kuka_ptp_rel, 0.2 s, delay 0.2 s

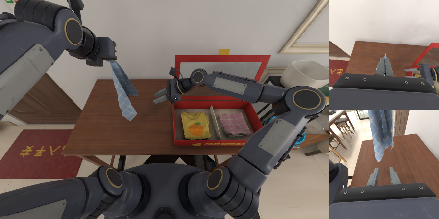R joints 33 51 70 103 -22 40 -53, 447 39 185, 0 83 -56, 100 -2 -2, 30. L joints 36 -15 51 97 -19 53 15, 451 198 399, 71 0 -71, -1 -100 -1, 2. Torso joints 425. Base. Head 0 54. Camera 45 0 649, 58 0 -81, 0 -100 0

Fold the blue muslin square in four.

R: PTP_REL {A1 -0.06, A2 0.18, A3 0.00, A4 0.04, A5 -0.05, A6 -0.33, A7 -0.13}
L: GRIP(0.0)
